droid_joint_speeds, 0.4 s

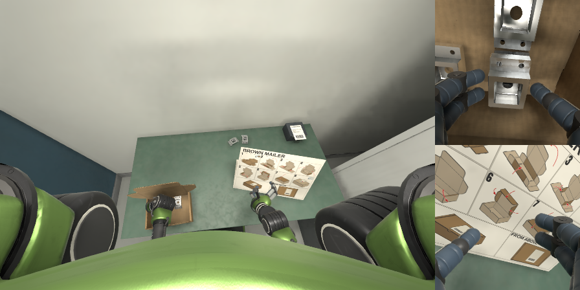R joints -17 -53 124 5 -34 72, 282 -238 179, 76 -38 -53, 2 -80 60, 62, tips 0 -40 145, 12 39 146, -12 39 147. L joints 6 -37 106 -44 -69 -67, 216 307 42, 17 2 -98, -16 99 0, 51, tips 0 35 145, 12 -33 146, -12 -33 146. Torso joints 819. Base. Head 0 62. Camera 93 0 986, 47 0 -88, 0 -100 0

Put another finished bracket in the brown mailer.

[-0.01, 0.00, 0.00, -0.01, 0.00, 0.01, 0.51, 0.000, 0.000, 0.000, 0.000, 0.000, 0.000, 0.000, 0.000, 0.000, -0.09, -0.25, 0.55, 0.07, -0.27, -0.16, 0.54, 0.000, 0.010, 0.000, 0.000, -0.012, 0.000, 0.000, -0.012, 0.000, 0.000, 0.000, 0.000, 0.000, 0.00, 0.00]
